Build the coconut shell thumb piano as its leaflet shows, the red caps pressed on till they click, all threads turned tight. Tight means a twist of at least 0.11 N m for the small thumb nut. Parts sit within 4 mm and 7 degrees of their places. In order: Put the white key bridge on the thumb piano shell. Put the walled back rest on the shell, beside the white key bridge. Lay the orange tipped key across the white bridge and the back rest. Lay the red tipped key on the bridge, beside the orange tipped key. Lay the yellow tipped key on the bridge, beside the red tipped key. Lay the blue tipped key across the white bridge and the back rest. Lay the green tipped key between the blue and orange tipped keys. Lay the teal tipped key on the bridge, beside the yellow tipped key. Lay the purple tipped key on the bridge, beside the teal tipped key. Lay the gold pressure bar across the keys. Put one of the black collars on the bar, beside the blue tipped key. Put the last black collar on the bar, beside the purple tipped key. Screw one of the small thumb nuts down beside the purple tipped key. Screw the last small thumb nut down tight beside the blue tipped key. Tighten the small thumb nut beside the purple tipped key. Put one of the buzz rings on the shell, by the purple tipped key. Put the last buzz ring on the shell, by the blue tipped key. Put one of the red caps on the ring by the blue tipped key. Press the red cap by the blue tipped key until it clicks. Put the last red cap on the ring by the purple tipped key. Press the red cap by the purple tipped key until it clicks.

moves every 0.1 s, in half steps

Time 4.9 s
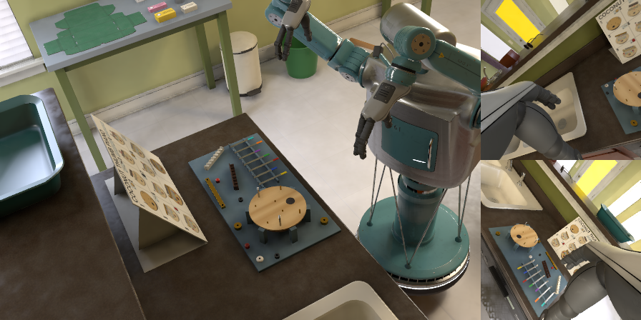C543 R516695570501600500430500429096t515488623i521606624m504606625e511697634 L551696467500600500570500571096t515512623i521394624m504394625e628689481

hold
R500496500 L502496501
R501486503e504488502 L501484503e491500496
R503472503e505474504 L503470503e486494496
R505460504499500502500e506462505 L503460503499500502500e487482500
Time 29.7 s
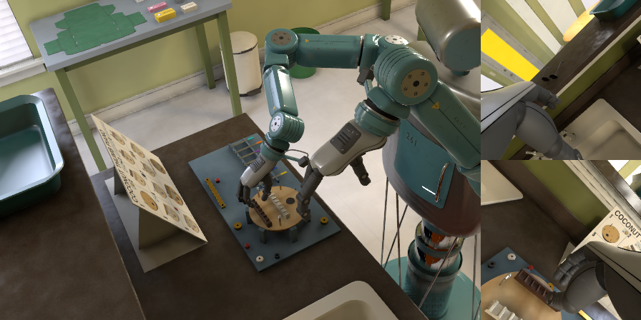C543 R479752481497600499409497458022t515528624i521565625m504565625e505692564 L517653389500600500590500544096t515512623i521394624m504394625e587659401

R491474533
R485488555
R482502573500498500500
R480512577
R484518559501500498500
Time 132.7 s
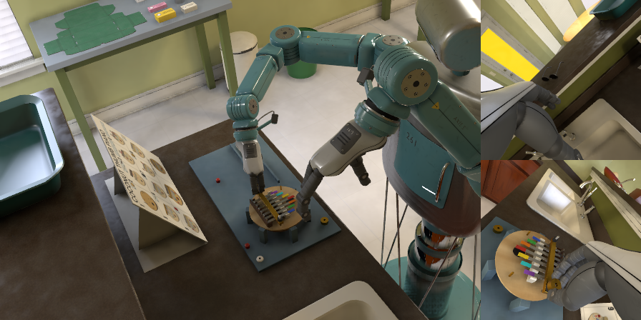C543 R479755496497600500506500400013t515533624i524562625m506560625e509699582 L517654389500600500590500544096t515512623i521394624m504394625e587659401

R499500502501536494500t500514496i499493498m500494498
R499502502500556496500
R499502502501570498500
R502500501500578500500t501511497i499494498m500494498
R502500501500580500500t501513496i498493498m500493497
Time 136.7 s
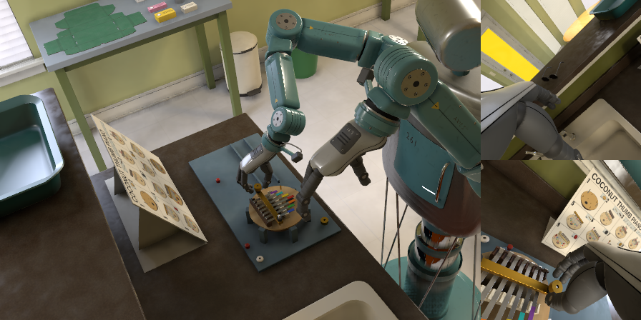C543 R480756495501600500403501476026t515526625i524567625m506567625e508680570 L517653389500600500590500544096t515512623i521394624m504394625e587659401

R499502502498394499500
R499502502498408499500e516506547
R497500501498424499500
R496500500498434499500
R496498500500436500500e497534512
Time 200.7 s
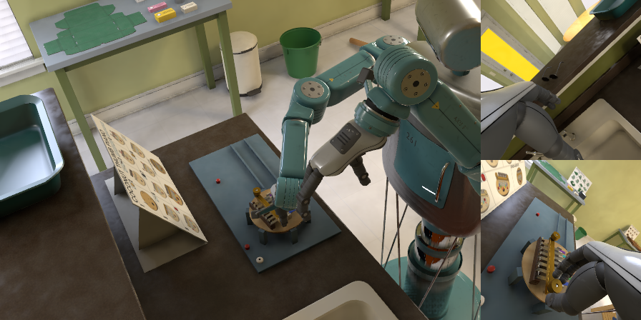C543 R495756467500600499491501600026t515526624i524567625m506568625e518697508 L517654389500600500590500544096t515512623i521394624m504394625e587658401

R500500500501486498500
R500500500501468498500
R500500500500442500500
R499500502500420500500
R499500502500404500500
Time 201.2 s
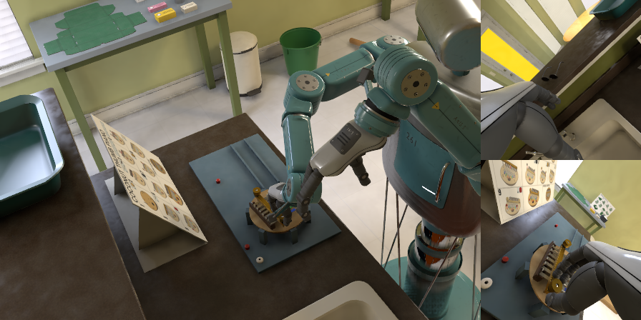C543 R495756467501600500453500588026t515526624i523567625m506568625e515693514 L517654389500600500590500544096t515512623i521394624m504394625e587658401

R499500502500394500500
R500500500500390500500
R502500501500390500500
R502500501500390500500e476476586
R500500500498388499500
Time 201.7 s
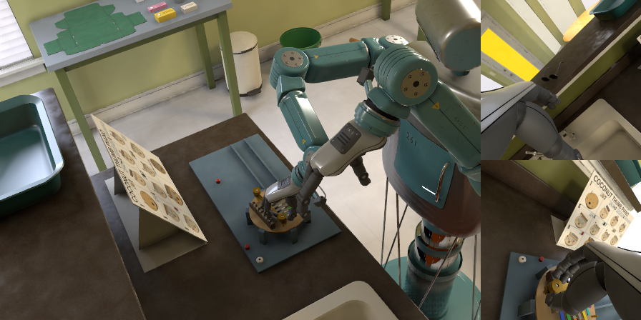C543 R495757467500600500400500509026t515526624i523567625m506568625e507687533 L517654389500600500590500544096t515512623i521394624m504394625e587659401

R500500500499388497500
R500500500501390498500e488498596
R499500502500394500500
R499500502498398499500e499498568
R500500500499408497500
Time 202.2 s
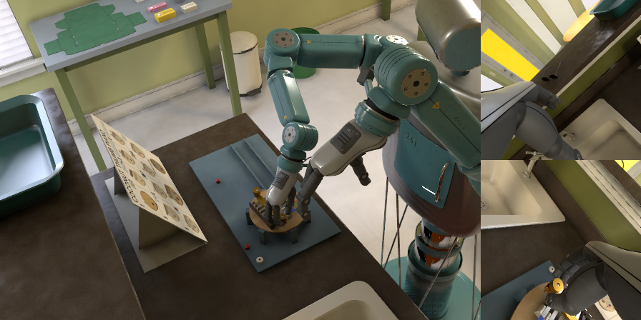C543 R495757467500600501438501422026t515526624i523567625m506568625e505686556 L517653389500600500590500544096t515512623i521394624m504394625e587658401

R496498498499422497500
R496500498499430497500
R496500498498432499500
R498500499499430502500e492562503
R498500499500430500500e493582492
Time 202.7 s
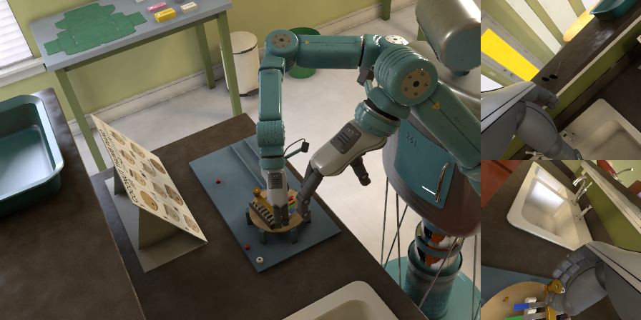C543 R495756467500600500499500400026t515526624i523567625m506568625e504692560 L517654389500600500590500544096t515512623i521394624m504394625e587659401

R499502502500422500500e496584476
R500502500500406500500
R500502500500392500500
R499500497500386500500
R501500498500390500500t500505500i500495500m500495500
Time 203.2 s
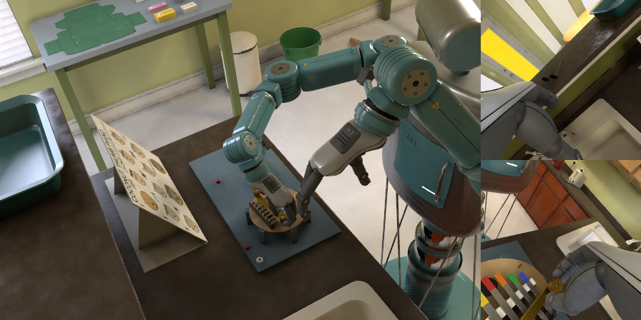C543 R494756467501600500575499434026t515526624i523567625m506568625e505707543 L517654389500600500590500544096t515512623i521394624m504394625e587658401

R503500499500400500500
R501498498501416503500t500505500i500495500m500495500
R500498500501438503500t500499500i500495500m500495500
R500498500503468503500i500495500m500495500
R498500499503504503500i500495500m500495500
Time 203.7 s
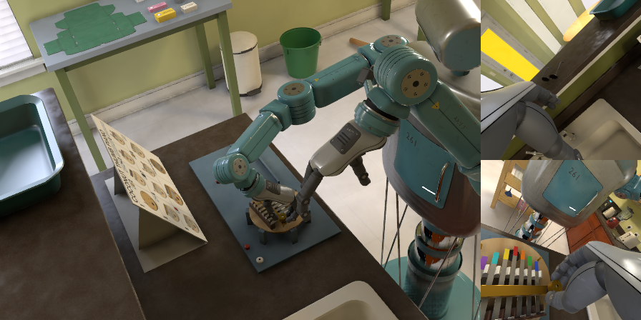C543 R495756467502600499600498493017t516528625i524560626m506560626e511706520 L517654389500600500590500544096t515512623i521394624m504394625e587658401

R498500499503538503500i500498500e477496549
R497500501501568503500t500507499i499497499m500498499
R497500503502590501500t501513497i499495498m500495497
R497500503502604501500t502517495i499493497m499493496e473502624
R497500501500612500500i499492497m499492496
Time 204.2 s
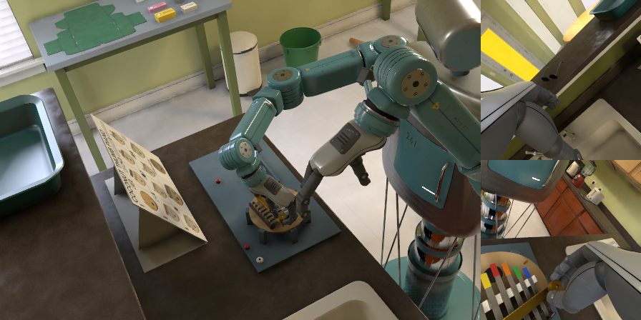C543 R495757466500600501577500436013t515530624i524558626m507559625e505706542 L517654389500600500590500544096t515512623i521394624m504394625e587659401

R499500502499612502500e492478611
R499500502499606502500t503513496e499456583
R499500502498592499500
R502498501498582499500
R502500501498578499500e503448512
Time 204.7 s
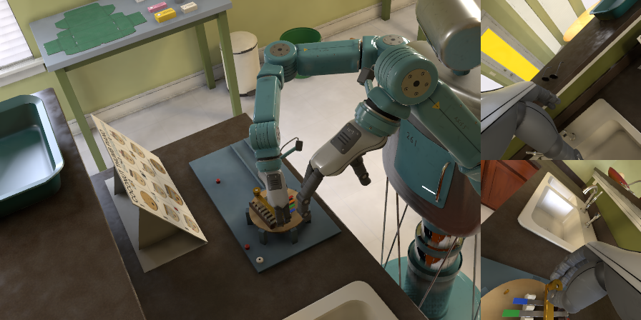C543 R494757467501600501499501400012t515531624i525558625m506559625e504698560 L517654389500600500590500544096t515512623i521394624m504394625e587658400

R502500501498576499500
R502498501499574502500
R502498501499578502500
R500498500499590502500e499492460
R499498497500602500500
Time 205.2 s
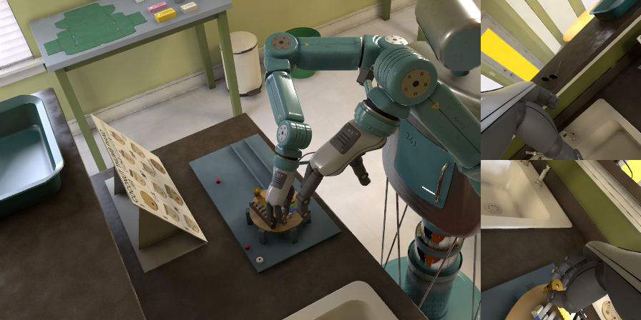C543 R495757467501600500433501426012t515531624i525558625m506558625e504691557 L517654389500600500590500544096t515512623i521394624m504394625e587658401

R499498497502610501500e503496413
R501498498501614503500
R501498498501614503500e516504395
R501498498501614503500
R501498498502614501500e527514404
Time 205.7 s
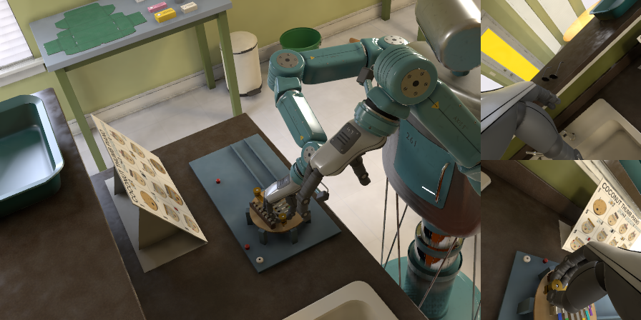C543 R495757467501600500402501517012t515531624i525558625m506558625e507692533 L517653389500600500590500544096t515512623i521394624m504394625e587658401

R501500498502614501500t504514496i497492497e533506410
R501500498502614501500e540494408
R501498498502612501500e542494418
R502498496502604501500e537522435
R501498498502592501500t502510498i499494498m500495498
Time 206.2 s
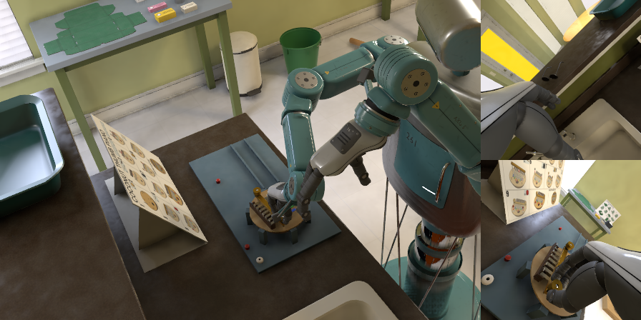C543 R495757467501600500462500592012t516531624i523559625m506558625e516694512 L517654389500600500590500544096t515512623i521394624m504394625e587659401

R501498498500570500500t500503499i500498499m500499499e525520461
R501498498500546500500t500499500i500501500m500501500e521500474
R501498498500524500500t500499500m500501500
Rt500498500i499501500m500501500
Rt500497500i499502500m500502500
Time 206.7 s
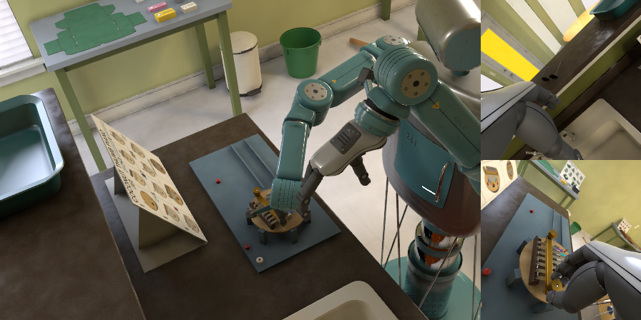C543 R495756467501600500499500600016t515529624i524561626m506561625e520697506 L517654389500600500590500544096t515512623i521394624m504394625e587658401

Rt500495500i500506500m500506500
Rt500497500i500507499m500507499
Rt500499500
R500500500499490502500t500501500i500502500m501502500
R500500500499474502500
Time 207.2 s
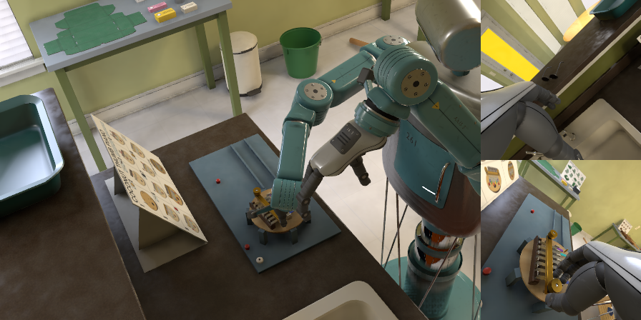C543 R495756466501600500496500600027t515526624i523568625m506568625e519697507 L517654389500600500590500544096t515512623i521394624m504394625e587659401

R500500500501450503500e481494526
R500500500502424501500e477478536
R500500500500404500500e474456547
R499498502500392500500
R499500502501386498500
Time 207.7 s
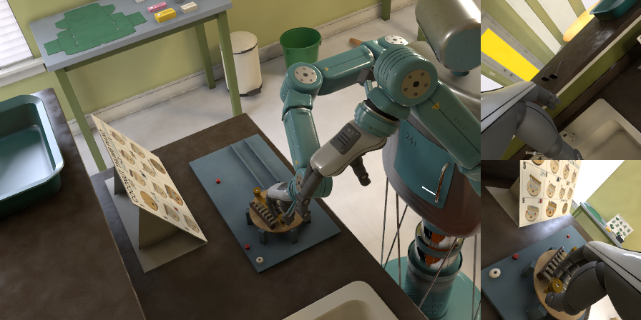C543 R495756466499600500431500573026t515526624i523568626m507568625e513689517 L517654389500600500590500544096t515512623i521394624m504394625e587659401

R499500502501384498500
R502500501500384500500
R502500501500384500500e476480595
R502500501501384498500
R500500500501384498500e485494603
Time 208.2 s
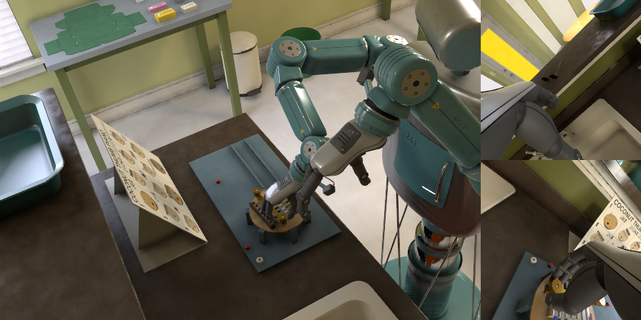C543 R495756467500600501403500476026t515526624i523568626m507568625e506683541 L517653389500600500590500544096t515512623i521394624m504394625e587658401

R499502502500390500500
R497500501498400499500
R500502500499408497500e501498549
R498500499501420498500
R496498498501430498500
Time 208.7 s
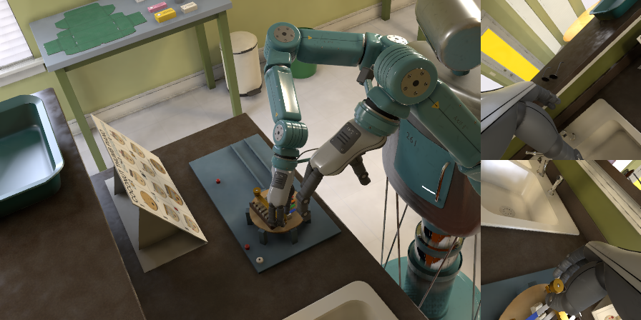C543 R495757467499600501458501409026t515526624i523568626m507568625e506683557 L517653389500600500590500544096t515512623i521394624m504394625e587658400

R496500498498436499500
R498500499498434499500e491560515
R498500499500428500500e489592506
R497502501500424500500e492602490
R498502499500416500500e497584463
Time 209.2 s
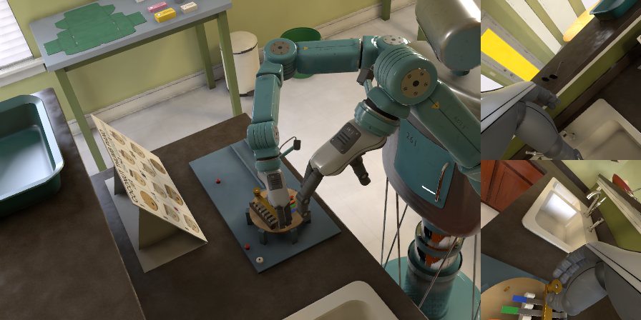C543 R495756466500600500519500402026t515526624i523568626m507568625e504699558 L517653389500600500590500544096t515512623i521394624m504394625e587658401

R500502500502404501500
R501500498502392501500
R501500498500384500500
R501500498500386500500t500504500i500495500m500496500
R501500498501394503500m500495500
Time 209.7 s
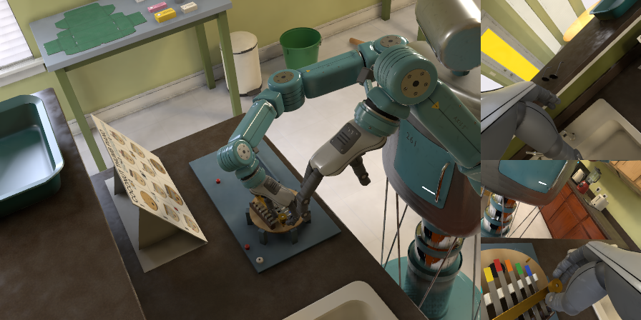C543 R495757466501600499591499459025t515527624i523567626m507567625e507707533 L517654389500600500590500544096t515512623i521394624m504394625e587658401

R501498498503410503500t500504500i500494500m500495500
R500498500503432503500t500504500i500494500m500495500
R500498500503462503500t500499500i500494500m500495500
R498498499503500503500i500494500m500495500
R496500500503534503500i500500499m500495500e475496544
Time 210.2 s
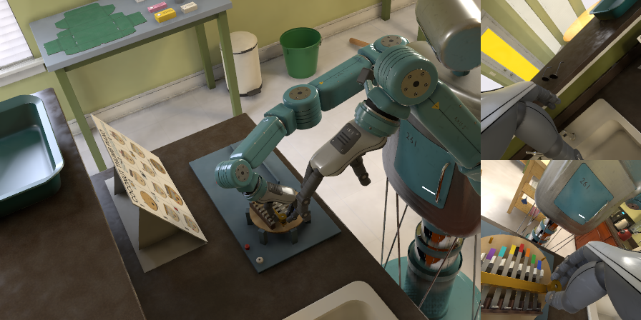C543 R495756466501600499600499505016t516528625i524560626m507559625e514705515 L517654389500600500590500544096t515512623i521394624m504394625e587658401

R496500500501566503500m500497500
R497500501501588503500t500507499i499495499m499498499
R497500503501604503500t501513497i499491498m499496497
R497500503500612500500t502517495i499489497m499493496e473500633
R498500504498616499500
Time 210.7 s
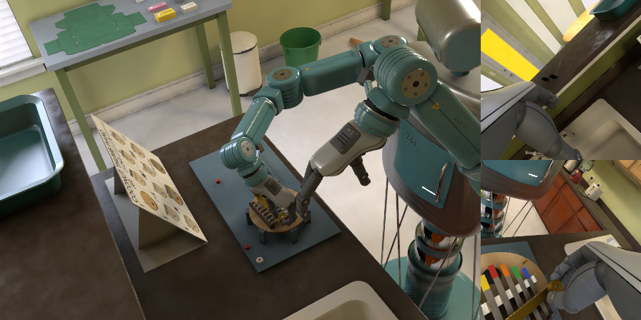C543 R495757466499600501574501433013t514530624i524558626m506558625e504707543 L517654389500600500590500544096t515512623i521394624m504394625e587659401

R499500502498612499500t504516496i498490497m500492497
R502500501497600501500e500458577
R502500501497588501500t505516496
R502500501498582499500
R502500501498578499500e503452512
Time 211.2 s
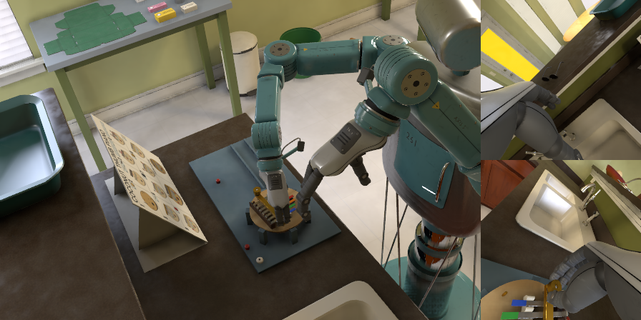C543 R494757467500600501496501400013t514530624i525558626m507557625e504698561 L517654389500600500590500544096t515512623i521394624m504394625e587658401

R502500501499576502500
R504500500499578502500
R503500499497586501500e499488473
R501500498497594501500
R501500498499604502500
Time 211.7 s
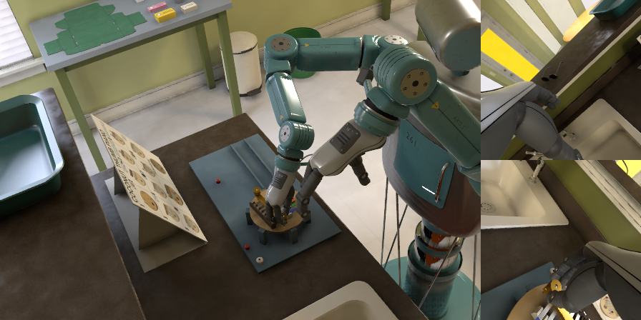C543 R495757467501600500429501430013t514530624i525558626m507557625e504692556 L517654389500600500590500544096t515512623i521394624m504394625e587658401

R502500496499610502500e504498411
R502500496499614502500t505517495i497490496m499493496
R502498496499616502500
R502498496501616503500e524514396
R502500496501614503500e530508402
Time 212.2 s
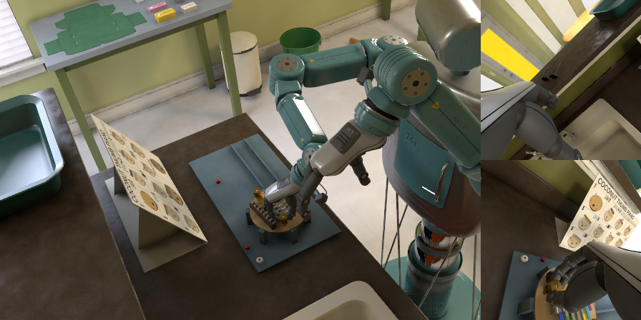C543 R495757467501600500403501524013t515529624i523558626m506557625e507694532 L517653389500600500590500544096t515512623i521394624m504394625e587658401

R502500496501614503500e538490405
R502500496501614503500e544480410
R498498495501606503500
R498498495499594502500t504512497i499492498m500495498
R499498497499572502500t501504499i500497499m500498499
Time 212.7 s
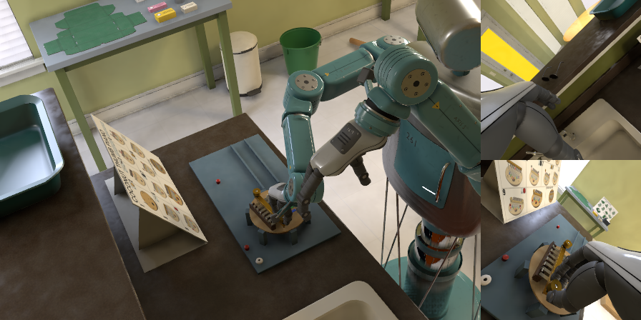C543 R495757467501600500464500593013t515530624i524559626m506557625e516695512 L517654389500600500590500544096t515512623i521394624m504394625e587658401

R498498499501550503500t500499500i499500500m500501500
R498500499501526503500t500499500i499501500e512502484
Rt501498500i499502500m500501500
R498498499499502502500t501498500i500502500m500502500
Rt501495500i500507499m500507499
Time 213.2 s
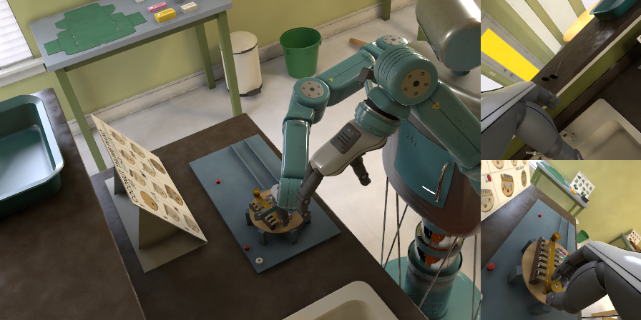C543 R495757467500600500487500599018t515527625i523561626m507560626e518697508 L517653389500600500590500544096t515512623i521394624m504394625e587658400

Ri500508499m500508499
Rt500499500i500505499m500506500
Rt500502500
R500502500500492500500i501500500
R501502498501476498500
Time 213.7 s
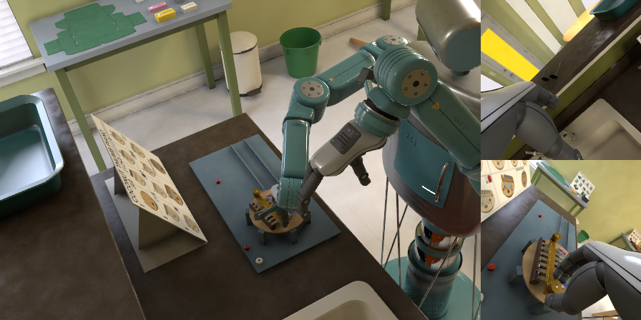C543 R495757466500600500485500599027t515525625i523567625m507567625e518697509 L517654389500600500590500544096t515512623i521394624m504394625e587658400

R499500497501454498500e485498522
R499498497500430500500
R500500500500410500500
R499500502500398500500
R500500500500392500500e469466572
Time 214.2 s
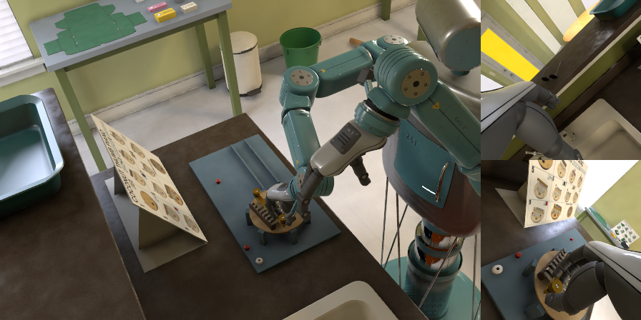C543 R495757466500600500427500568027t515526625i524568625m507568625e512693519 L517654389500600500590500544096t515512623i521394624m504394625e587658400

R500500500500388500500
R502500501501388498500e474472585
R502500501501388498500
R502500501498388499500e481488597
R499500502498388499500
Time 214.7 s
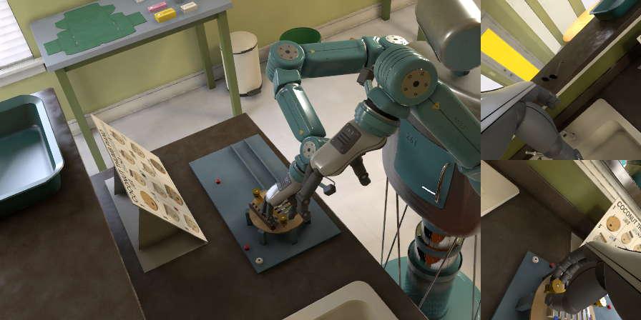C543 R495757466500600501404500473027t515526625i524568625m507568625e506687542 L517654389500600500590500544096t515512623i521394624m504394625e587659401

R499500502499392497500
R499500502501398498500e498502572
R500502500501404498500
R498500499499416497500
R496500498499426497500
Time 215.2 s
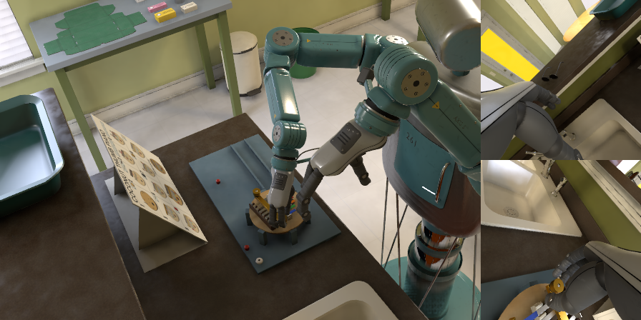C543 R495757466500600501462501408027t515526625i524568625m507568625e505687558 L517653389500600500590500544096t515512623i521394624m504394625e587659401

R495500497498430499500
R496500498498428499500e494556504
R498500499500424500500e493582490
R500500500500420500500e497584474
R500500500500414500500
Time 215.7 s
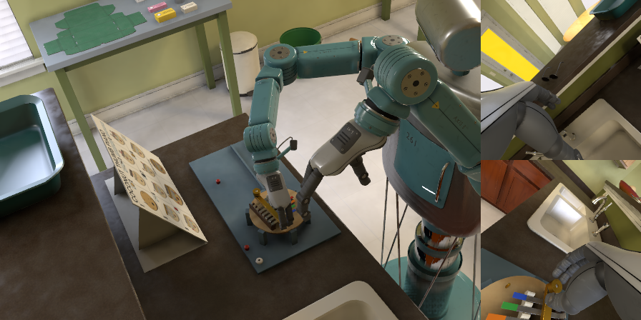C543 R495757466500600501527501404026t515526625i524568625m507568625e504702557 L517653389500600500590500544096t515512623i521394624m504394625e587658401

R500502500500416500500
R501500498498432499500
R501500498500454500500t500504500i500497500m500497500
R500500500502476501500t500506500i500495500m500495500
Rm500495500
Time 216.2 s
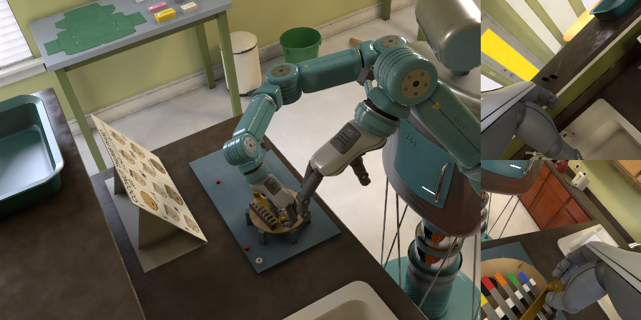C543 R495757466501600500572500430021t515529625i524565625m507565625e504707544 L517654389500600500590500544096t515512623i521394624m504394625e587658401

Rt500501500i500495500m500495500
Ri500495500m500495500
Ri500495500m500495500
Ri500495500m500500499
Rt500507498i499498499m500497498
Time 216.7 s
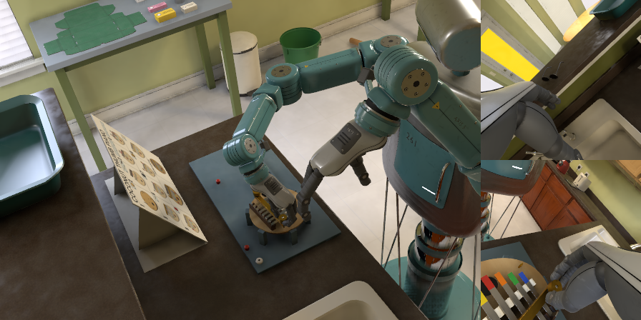C543 R495757466501600501572500430016t515528625i525559626m507561625e504707544 L517654389500600500590500544096t515512623i521394624m504394625e587658401

Rt501516496i498495498m499494497
Rt502519494i498493497m499491497
R498500499500504500500
R498502499500524500500i499492497
R498504499499548502500t501516495e495492548
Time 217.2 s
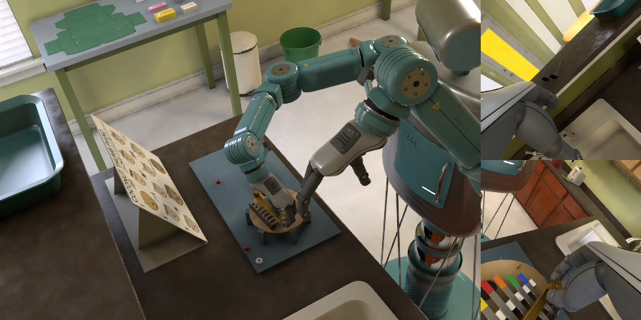C543 R495757466501600501563500422012t515531624i524559625m506559625e504707546 L517654389500600500590500544096t515512623i521394624m504394625e587659401

R499504502499572502500t501517495i498491497m500491496
R499504502500588500500
R500504500498588499500t503519494i497490497m500491496e501466555
R500504500498582499500t503521492i497489496m499489495
R499504502500580500500t504523492
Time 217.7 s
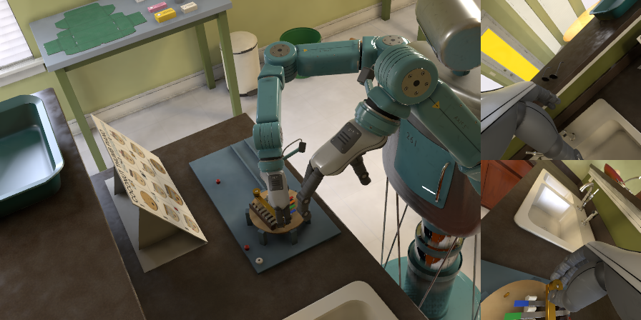C543 R495757466500600500494500400011t513532624i524558625m506559625e504700560 L518653389500600500590500544096t515512623i521394624m504394625e587658401

R499504502500580500500e501482507
R498502499500580500500
R497504501500588500500
R497504501500596500500
R500502500500600500500
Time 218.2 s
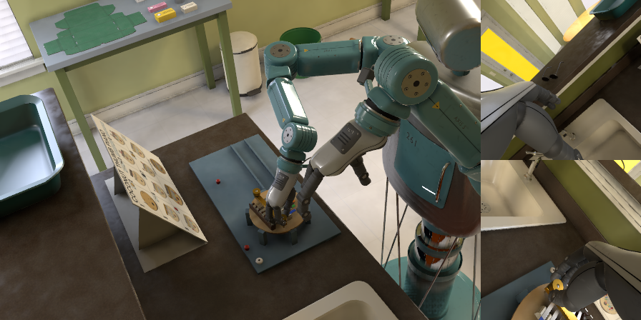C543 R495757466501600500425500433011t513532624i524558625m505559625e504697557 L518654389500600500590500544096t515512623i521394624m504394625e587658401

R500502500500600500500e501502426
R500502500502600501500
R499502502502596501500t507522492i498489496
R500502500502580501500e512506426
R500502500502560501500
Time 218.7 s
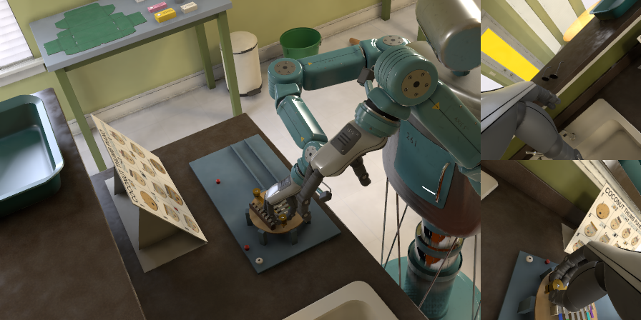C543 R495757466500600500400500507011t512532624i524557625m505559625e505699537 L517654389500600500590500544096t515512623i521394624m504394625e587659401

R502502501502532501500
hold
R501502503501502498500
hold
R500502500t507520493
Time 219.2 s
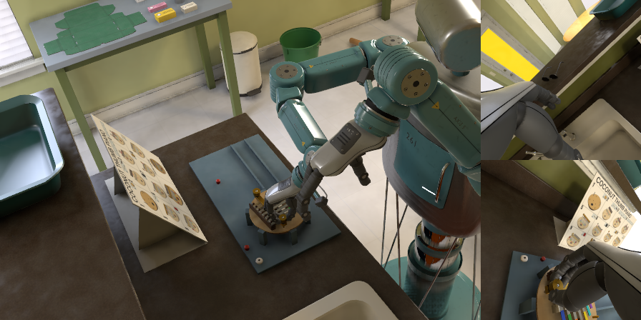C543 R495757466500600500401500517011t513533624i525558625m505559625e506699533 L517654389500600500590500544096t515512623i521394624m504394625e587659401

Rt504510497i498495498m500495498
Rt499500500i500501500m500500501
Rt500499500m500501500
Rt500499500i500502500m500501500
Rt501498500i500502500m500502499
Rt501497500i500503500m500503500
Rt502494500i500508500m500507500
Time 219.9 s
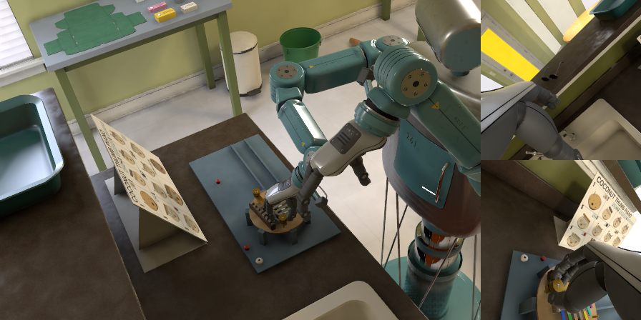C543 R495757466501600500401501517017t512529624i525562625m505563625e506699533 L517654389500600500590500544096t515512623i521394624m504394625e587659401

Rt502497500i499508500m501505500
Ri499504500
Rt501500500
hold
Rt501500500
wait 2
R500490500
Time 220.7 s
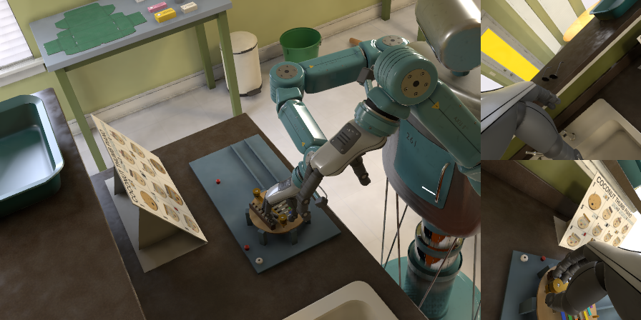C543 R495757466501600500401501517026t515526624i524568625m506567625e506699533 L517654389500600500590500544096t515512623i521394624m504394625e587659401

R499480502500498500500t500499500i500501500m500501500
R497474505500492500500
R492474512500480500500
R485478522500462500500
R479482530500448500500
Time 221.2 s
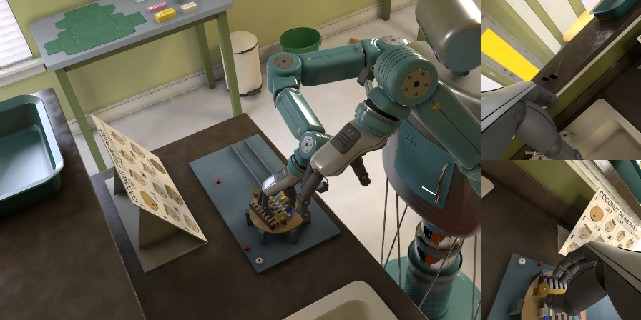C543 R493751469500600501400500497028t515525624i524568625m506568625e505696540 L517654389500600500590500544096t515512623i521394624m504394625e587659401

R479488536500440500500e492486593
R477492536500436500500e497490596
R477494536500434500500e503498598
R476498537500434500500e508506596
R475498539500434500500e513504586
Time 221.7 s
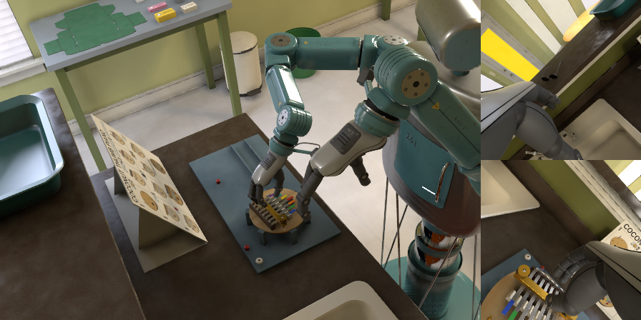C543 R487749479500600501419500442028t515525624i524568625m506568625e505695564 L517654389500600500590500544096t515512623i521394624m504394625e587659401

R475500539500436500500e517504578
R476500537500436500500
R477502536500434500500
R477504536500434500500
R477506536500438500500
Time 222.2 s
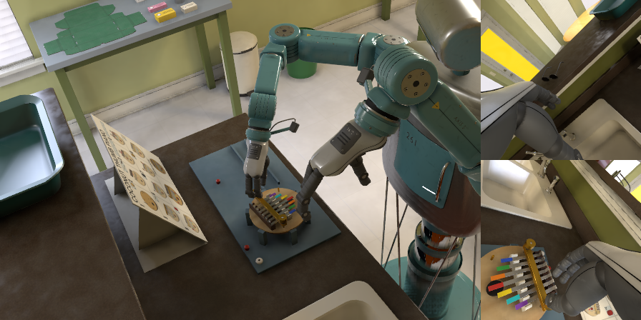C543 R481750489500600500464500407028t515525624i524568625m506568625e509697580 L517654389500600500590500544096t515512623i521394624m504394625e587658400

R480508528500452500500
R487510518500466500500
R496506509500482500500
hold
R500500500
hold
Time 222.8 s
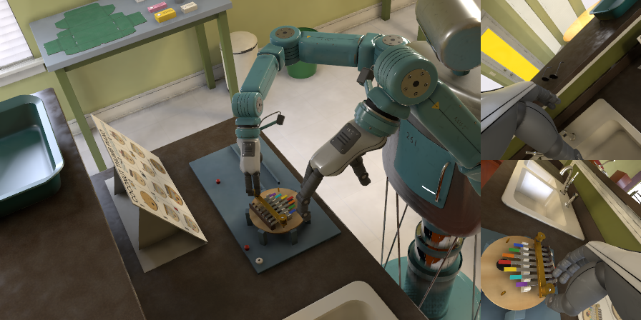C543 R478751492500600500485499401028t515525624i524568625m506568625e509699582 L517654389500600500590500544096t515512623i521394624m504394625e587658400

hold
R500514500
R497524501503498499500
R497528501
R500522500500500500500
